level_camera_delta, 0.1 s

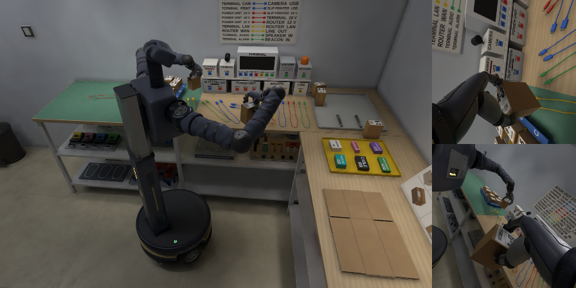R 156 774 1272, -19 94 29, -52 -34 79, 51, tips 15 13 124, 24 79 125, 7 79 125, -10 43 56, -22 41 51. L -178 869 1851, -34 87 37, -74 0 -68, 73, tips 15 -1 124, 24 -89 126, 6 -90 125, -10 -43 56, -22 -42 51. Base. Camera 1091, -2 62 78, 100 3 0

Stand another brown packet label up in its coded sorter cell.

R499499500500500500485t500526495i500488499m499488496r500500500l500500500 L500500500500500500485t501473499i499514500m500513499r500500500l500500500 B500500569
